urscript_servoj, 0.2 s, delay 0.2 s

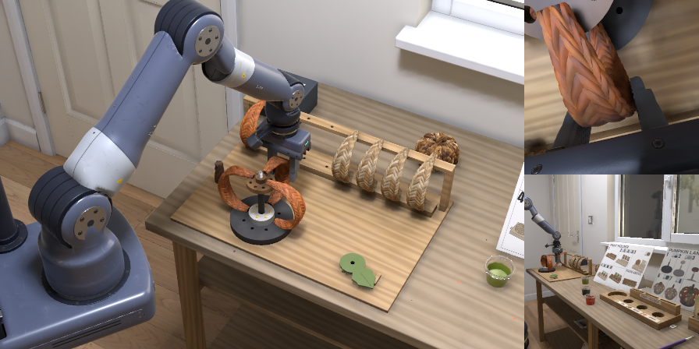R joints -19 57 76 0 47 164, 546 168 824, 0 0 -100, -57 82 0, 40. Torso joints 521. Base. Camera -55 -1100 2115, 29 67 -68, 91 -41 -2
servoj([-0.3320, 0.9952, 1.3285, 0.0002, 0.8178, 2.8647])
rq_move(163)
set_torso([0.521])
set_base([0.000, 0.000, 0.0000])

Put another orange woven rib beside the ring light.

servoj([-0.3336, 1.0025, 1.3290, 0.0001, 0.8084, 2.8658])
rq_move(186)
set_base([0.000, 0.000, 0.0005])
